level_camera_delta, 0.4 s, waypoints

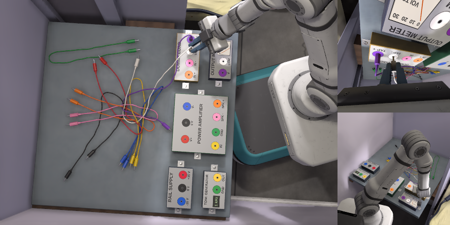R 77 1351 352, -61 76 -23, 36 1 -93, 11. Base. Camera 1427, -1 100 10, 100 1 0

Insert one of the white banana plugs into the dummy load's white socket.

R500502500500500500489 B500500500
